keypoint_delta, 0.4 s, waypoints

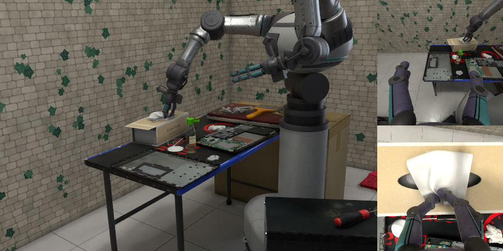R -97 360 1407, -28 94 20, 46 -5 89, 7, tips 0 -6 97, 8 1 98, -8 23 96. L 137 150 944, -73 38 56, 64 9 77, 83, tips 0 50 96, 8 -49 97, -8 -49 97. Camera 448, -1 28 96, 100 4 0

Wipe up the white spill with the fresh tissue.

R500503501504499506498500494t500521486i500480488m500483496 L500500500
